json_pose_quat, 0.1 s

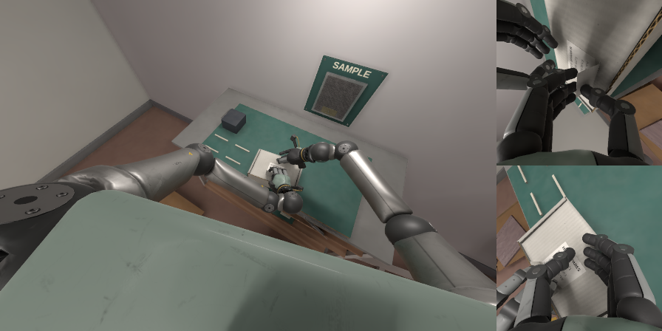R 592 -17 128, 24 56 -79, 75 -62 -21, 12, tips 0 -16 145, 23 14 147, 0 14 146, -23 14 146. L 501 0 120, 72 33 -60, -66 8 -75, 1, tips 0 11 138, 23 -11 147, 0 -8 146, -23 -11 147. Base. Head 16 60. Camera 119 18 825, 48 14 -86, 28 -96 0
{"right": {"position": [0.592, -0.017, 0.128], "rotation": [0.222, -0.870, -0.374, -0.232], "gripper": 0.012, "thumb": [0.000, -0.016, 0.145], "index": [0.023, 0.014, 0.147], "middle": [0.000, 0.014, 0.146], "ring": [-0.023, 0.014, 0.146]}, "left": {"position": [0.501, 0.000, 0.120], "rotation": [0.411, -0.655, 0.611, -0.170], "gripper": 0.001, "thumb": [0.000, 0.011, 0.138], "index": [0.023, -0.011, 0.147], "middle": [0.000, -0.008, 0.146], "ring": [-0.023, -0.011, 0.147]}, "base": [0.000, 0.000, 0.000], "head": [0.282, 1.041]}

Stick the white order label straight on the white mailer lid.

{"right": {"thumb": [0.000, -0.015, 0.145], "ring": [-0.023, 0.014, 0.147]}, "left": {"position": [0.491, 0.002, 0.121], "rotation": [0.411, -0.656, 0.610, -0.170], "gripper": 0.000, "thumb": [0.000, 0.013, 0.139], "middle": [0.000, 0.001, 0.142]}}
